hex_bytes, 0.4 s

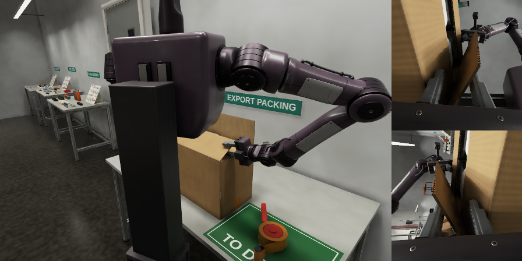R 124 398 934, -66 16 74, 24 97 1, 37. L -72 398 1159, 64 16 -75, -4 -97 -24, 38. Base. Camera 725, -1 32 95, 100 3 0

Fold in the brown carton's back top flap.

8638768057F77FEB5DC548657807FE80A815499C24800800800
